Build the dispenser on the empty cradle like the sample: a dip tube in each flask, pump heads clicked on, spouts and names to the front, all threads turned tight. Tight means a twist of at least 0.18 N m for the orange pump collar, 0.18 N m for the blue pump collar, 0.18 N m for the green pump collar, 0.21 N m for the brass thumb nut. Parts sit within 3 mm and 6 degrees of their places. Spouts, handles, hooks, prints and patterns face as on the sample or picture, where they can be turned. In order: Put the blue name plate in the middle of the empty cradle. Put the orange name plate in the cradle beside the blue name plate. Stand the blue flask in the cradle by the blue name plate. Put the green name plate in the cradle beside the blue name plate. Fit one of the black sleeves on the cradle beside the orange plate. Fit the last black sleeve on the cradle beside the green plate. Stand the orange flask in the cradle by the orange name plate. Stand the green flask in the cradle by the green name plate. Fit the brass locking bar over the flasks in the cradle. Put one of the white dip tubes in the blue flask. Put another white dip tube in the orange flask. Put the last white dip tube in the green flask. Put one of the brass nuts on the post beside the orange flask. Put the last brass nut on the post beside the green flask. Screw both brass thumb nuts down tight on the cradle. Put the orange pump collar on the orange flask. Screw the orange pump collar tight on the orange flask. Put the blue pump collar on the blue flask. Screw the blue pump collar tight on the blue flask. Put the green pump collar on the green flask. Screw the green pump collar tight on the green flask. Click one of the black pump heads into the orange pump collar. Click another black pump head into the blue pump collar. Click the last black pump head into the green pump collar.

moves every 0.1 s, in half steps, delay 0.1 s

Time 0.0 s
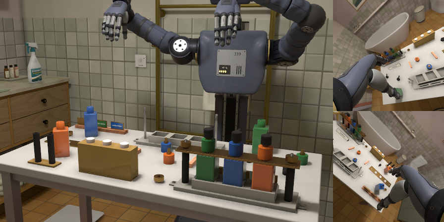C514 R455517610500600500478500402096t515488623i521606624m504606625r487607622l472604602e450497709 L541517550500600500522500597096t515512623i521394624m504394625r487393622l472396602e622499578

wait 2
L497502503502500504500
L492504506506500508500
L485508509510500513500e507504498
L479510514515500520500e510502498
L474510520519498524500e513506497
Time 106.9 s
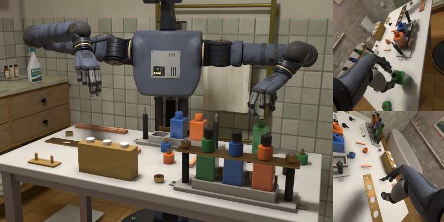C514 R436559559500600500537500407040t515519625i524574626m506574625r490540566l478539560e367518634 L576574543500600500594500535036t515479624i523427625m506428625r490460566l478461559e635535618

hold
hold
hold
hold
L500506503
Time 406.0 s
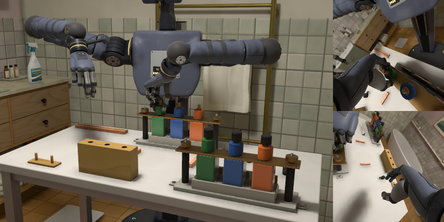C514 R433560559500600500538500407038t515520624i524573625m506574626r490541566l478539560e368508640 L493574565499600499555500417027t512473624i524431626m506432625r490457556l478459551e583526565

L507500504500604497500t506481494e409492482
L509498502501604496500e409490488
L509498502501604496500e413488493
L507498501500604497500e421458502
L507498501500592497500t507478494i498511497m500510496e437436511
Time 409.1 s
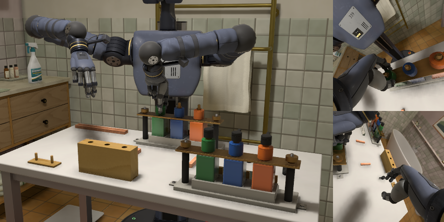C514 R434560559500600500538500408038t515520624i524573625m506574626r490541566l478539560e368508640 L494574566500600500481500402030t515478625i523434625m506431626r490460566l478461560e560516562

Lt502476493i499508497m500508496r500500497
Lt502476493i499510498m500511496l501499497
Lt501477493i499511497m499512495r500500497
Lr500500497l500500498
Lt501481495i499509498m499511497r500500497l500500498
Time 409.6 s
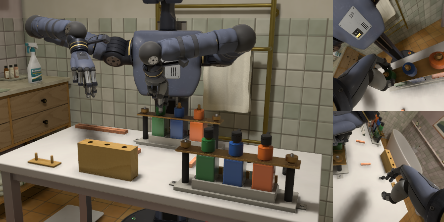C514 R434560559500600500538500408038t515520624i524573625m506574626r490541566l478539560e368508640 L494574566500600500481500402026t515474624i524435625m506431625r490460562l479460557e560516562

Lt501484496i499506498m500509497r500500497l500500498
L499500502500502500500r500500497l500499498
L500500500500510500500l500499498
L500500500500518500500r500499497l500499498
L500500500500526500500e482496500
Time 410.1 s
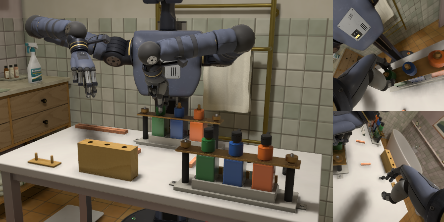C514 R434560559500600500538500408038t515520624i524573625m506574626r490541566l478539560e368508640 L494574566500600500476500403027t516475624i524435625m506431625r490460559l478459553e559516562

L500500500500534500500t500484496l500499498
L500500503500536500500
L500500503500536500500m500508497r499499499
L502500501500536500500e477494502
L502500501498534499500t499481495i499508498m500509497r499498499
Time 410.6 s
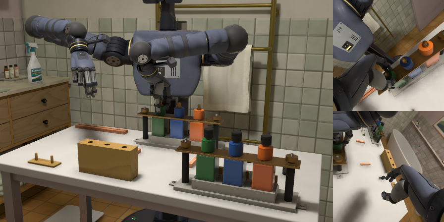C514 R434560559500600500538500408038t515520624i524573625m506574626r490541566l478539560e368508640 L494574566500600500448500415027t517475624i524435625m506432625r490459556l478458551e553516562

L500500503498532499500t499479494i498509498m500510497
L502498501500528500500t499477493i498510497m500511496
L502500501500524500500m500510496
L502500501500520500500
L500498503500512500500t497477493
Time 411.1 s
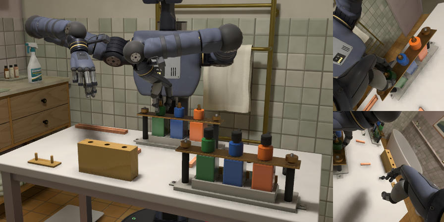C514 R434560559500600500538500408038t515520624i524573625m506574626r490541566l478539560e368508640 L494574565500600500427500431026t518475624i523435625m506433625r490457556l478458551e549515562

hold
L502500501
hold
Lt496482495i500507498m500507498
Lt499494499i500502500m500502500
Lt500501500i500499500m500499500
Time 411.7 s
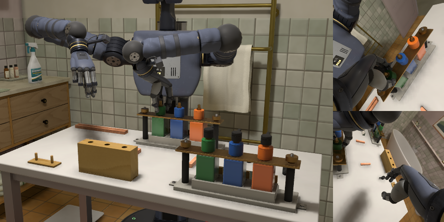C514 R434560559500600500538500408038t515520624i524573625m506574626r490541566l478539560e368508640 L494574565500600500425500434027t518475625i524435625m506433625r490457556l478458551e549515562

Lt500502500i499498500m500498500
L502500501500496500500t500503500i500497500m500497500
L500500500500480500500t499503500i500496500m500496500e507494501
L499500502500460500500t498504500i500494500m500495500r500502504l501502503
L499500502500440500500t497503500r500501504l500501503
L499500502502428501500t497501500i500496501r500502507l501502505e541504497
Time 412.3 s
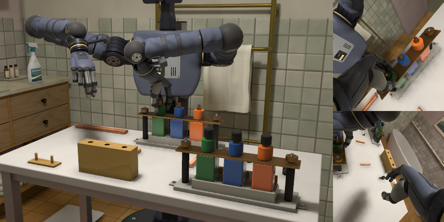C514 R434560559500600500538500408038t515520624i524573625m506574626r490541566l478539560e368508640 L494574566500600499436500423036t518480625i523430625m506428625r490458556l478458552e550515562

L500498500502434501500l500501502
L500498500500450500500i501499500r500500504l500500502
L499500502500474500500r500500502l500500502
L500500500500492500500r500500502
Lr500500502
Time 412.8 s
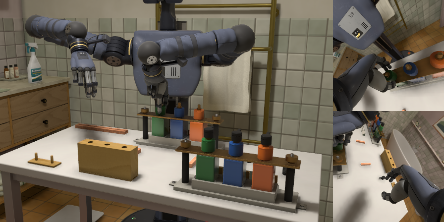C514 R434560559500600500538500408038t515520624i524573625m506574626r490541566l478539560e368508640 L494574566500600500481500402040t515481625i524426625m506426625r490459564l478460556e559516562

L500500500r500500502l501500502
Lt500495500i500504500m500504500l501501502
Lt500494500i500510500m500510500
Lt500494500m500505500
Lt500499500i500505500m500505500
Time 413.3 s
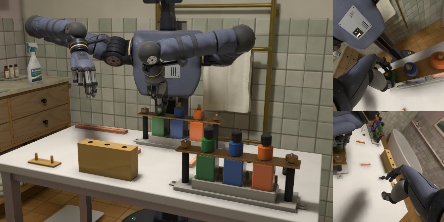C514 R434560559500600500538500408038t515520624i524573625m506574626r490541566l478539560e368508640 L494574566500600500481500402031t515478625i524432625m506431626r490460566l479461559e559516562

Lt500494499i499500500m500502499
Lt501486497i499503499m500506498r500500497l500499498
Lt501481495i499506498m500508497l501500497
Lt501483496r500500497
Lt501483496i499508498m500510497r500500497l501499498
Lr500500497l501500498
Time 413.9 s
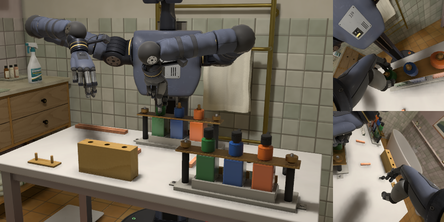C514 R434560559500600500538500408038t515520624i524573625m506574626r490541566l478539560e368508640 L494574566500600500481500402027t516475624i524434625m506432626r490460563l479461557e559516562

L500500500500502500500l500500498
L500500500500508500500r500500497l500500498
L500500500500518500500e486494501
L502500501500528500500r500499497l500499498
L502500501500534500500t499480495i499508498r500499497l500499498
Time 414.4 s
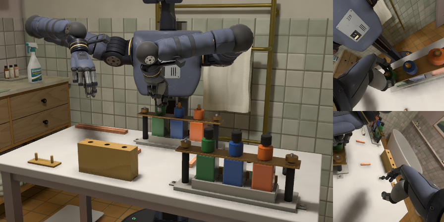C514 R434560559500600500538500408038t515520624i524573625m506574626r490541566l478539560e368508640 L494574566500600500472500404027t517476625i524434625m506433626r490460559l479460554e558516562

L500500500500536500500t498478493i499509497m499510496
L500500500500536500500t497476493i499511497m499511496r500499498l500499498e476496501
L502500501500536500500
L502500501498534499500t494477493r500499499l500499499
L502500501500532500500r500498499
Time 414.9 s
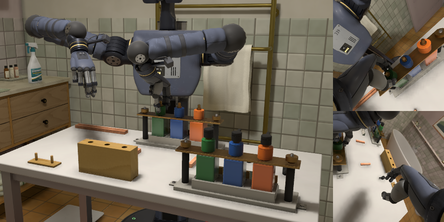C514 R434560559500600500538500408038t515520624i524573625m506574626r490541566l478539560e368508640 L494574566500600500443500418026t521475625i524434625m505435625r490458556l478459551e552515562

L502500501500530500500t492477493
L500500503500526500500
L500500503500522500500t490477493i498510497e487494503
L499500502500514500500t488477492
hold
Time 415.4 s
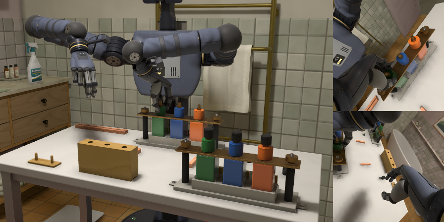C514 R434560559500600500538500408038t515520624i524573625m506574626r490541566l478539560e368508640 L494574566500600500426500433024t523474624i524435625m504435625r490457556l478458551e548515562

Lt486478492m502509496
hold
Lt494484496i499507498m501507497
Lt496494499i500502499m500503499
Lt500501500i500499500m499500500
Lt500502500i500498500m499498500
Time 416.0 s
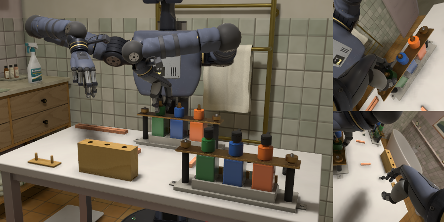C514 R434560559500600500538500408038t515520624i524573625m506574626r490541566l478539560e368508640 L494574566500600500425500434026t523475624i524434625m505435625r490457556l478458551e548515563

L502500501500496500500t499503500i500497500m499497500
L502500501500480500500t499504500i500496500m500495500
L500500500500462500500t495506500i500493500m501493500r500502504l500502504
L501500498500440500500t492505500l500501503e530498498
L501498498500428500500t493501500m502496500r500502507l501502506
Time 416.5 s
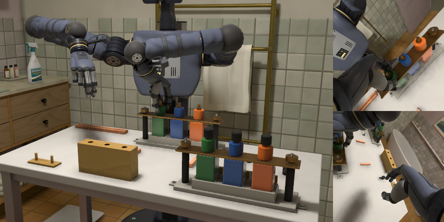C514 R434560559500600500538500408038t515520624i524573625m506574626r490541566l478539560e368508640 L494574566500600500440500420038t521481625i524428625m505428625r490458557l478459552e550516562

L501498498500434500500
L502500501500450500500r500500502l500500503
L502500501500472500500r500500502l500500502
Lr500501503l500500502e509494502
hold
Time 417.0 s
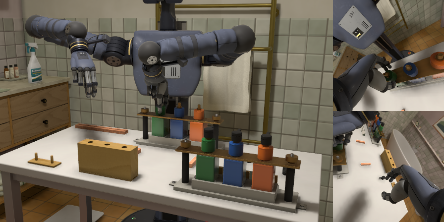C514 R434560559500600500538500408038t515520624i524573625m506574626r490541566l478539560e368508640 L494574566501600500482500402041t515481625i524426625m506425625r490459563l478460558e559516562

hold
L500500500t500495500i500504500m500504500l501500501
L500500500t500492500i500508500m500508500
Lt500493499i499502500m500503499
Lt501487497i499504499m500504498r500500498l500500498
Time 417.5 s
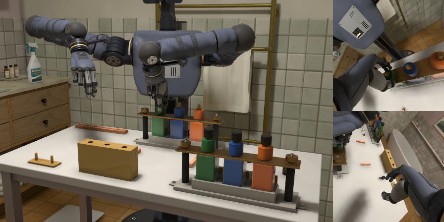C514 R434560559500600500538500408038t515520624i524573625m506574626r490541566l478539560e368508640 L494574566500600500482500402032t516477625i524431625m506430625r490460566l479461560e559515562

Lt501480494i499506498m500506497r500500497
Lt501479494i499508498m500507498l500500497
Lt501479494i499509498m499510498r500500497l501500497
Li499509498r500500497
Lt501479494l501499498
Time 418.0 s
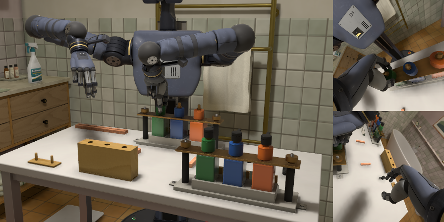C514 R434560559500600500538500408038t515520624i524573625m506574626r490541566l478539560e368508640 L494574566500600500482500402028t516474624i523432625m506431624r491460562l479460556e559515562

Lr500500497l500500498
L500498503500502500500l500500498
L500498503500510500500
L500500503500518500500r499499498l500499498
L500500503500528500500
L500498503500534500500
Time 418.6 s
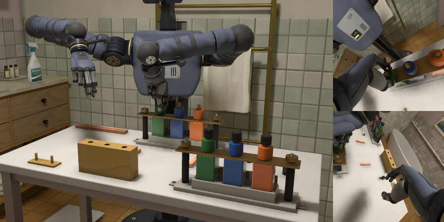C514 R434560559500600500538500408038t515520624i524573625m506574626r490541566l478539560e368508640 L494574566500600500475500403027t516475624i523433625m505432625r491460559l479460553e558516562

L500500503500538500500t499478493m501508497r500499499l500499499e476498501
L500500503500538500500
L503498503500536500500t495479493r500499499
L503500503500536500500e480494502
L502500501500534500500t491479493r500498499
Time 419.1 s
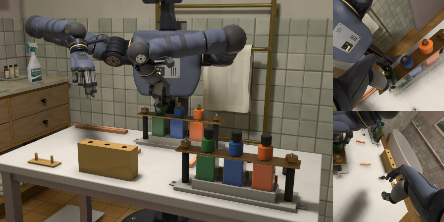C514 R433560559500600500538500407038t515520624i524573625m506574626r490541566l478539560e368508640 L493574566500600500446500416026t522474624i523433625m505433624r490459557l478458551e552516562

L500498503500532500500
L499498504500528500500t490480494
L499498504500522500500
L499498504500514500500t488481494
hold
